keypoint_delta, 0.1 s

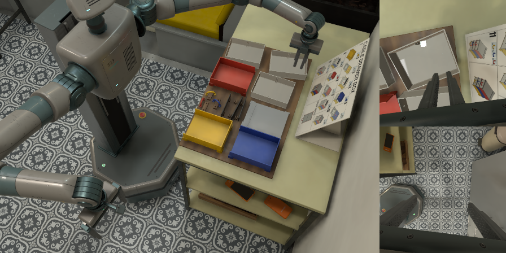R -313 1178 329, 0 100 0, -52 0 -85, 128. L 447 1344 1078, -1 100 0, 91 1 -41, 20. Base. Camera 1439, -4 87 49, 100 4 0

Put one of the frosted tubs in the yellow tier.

R500500500 L542504529505499507500500493 B500500500
